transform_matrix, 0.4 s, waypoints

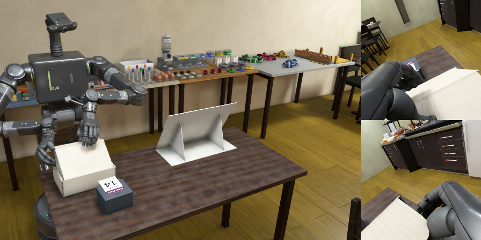R 542 -156 120, 78 34 -52, 43 -90 7, 0, tips 14 38 124, 21 54 125, 4 52 126, -12 47 120, -27 50 109. L 540 -24 185, 18 -35 -92, -98 -1 -19, 62, tips 17 -8 125, 21 -85 125, 4 -85 125, -13 -85 122, -27 -88 109. Base. Camera 1909 -323 885, -79 47 -40, 50 87 3
right matrix: 0.442 0.435 0.785 0.542 0.280 -0.898 0.339 -0.156 0.852 0.070 -0.518 0.120; gripper: 0.000; thumb: 0.014 0.038 0.124; index: 0.021 0.054 0.125; middle: 0.004 0.052 0.126; ring: -0.012 0.047 0.120; little: -0.027 0.050 0.109
left matrix: -0.062 -0.981 0.183 0.540 -0.937 -0.006 -0.349 -0.024 0.344 -0.194 -0.919 0.185; gripper: 0.062; thumb: 0.017 -0.008 0.125; index: 0.021 -0.085 0.125; middle: 0.004 -0.085 0.125; ring: -0.013 -0.085 0.122; little: -0.027 -0.088 0.109
base: 0.000 0.000 0.000

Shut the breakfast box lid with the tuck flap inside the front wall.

right matrix: 0.442 0.436 0.784 0.541 0.281 -0.897 0.340 -0.156 0.852 0.070 -0.519 0.122; thumb: 0.020 0.053 0.119; index: 0.020 0.045 0.122; middle: 0.004 0.050 0.124; ring: -0.012 0.048 0.121
left matrix: -0.076 -0.972 0.222 0.542 -0.939 -0.005 -0.343 -0.024 0.334 -0.234 -0.913 0.177; gripper: 0.061; thumb: 0.013 -0.009 0.124; ring: -0.012 -0.085 0.122
base: 0.000 -0.001 0.000
